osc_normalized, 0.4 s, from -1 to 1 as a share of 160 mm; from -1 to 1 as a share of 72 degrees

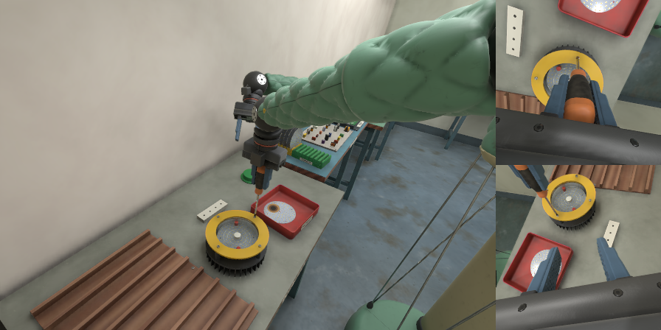R 834 -241 265, 7 71 -70, 99 -10 0, 50. L 783 -52 224, 0 0 -100, -85 53 0, 27. Base. Camera 841 551 658, -2 -85 -53, -100 -3 9

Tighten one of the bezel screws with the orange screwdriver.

[0.000, 0.000, 0.000, 0.000, 0.000, 0.000, 0.10, -0.002, 0.013, 0.001, -0.001, -0.006, -0.499, 0.99, 0.000, 0.000, 0.000]
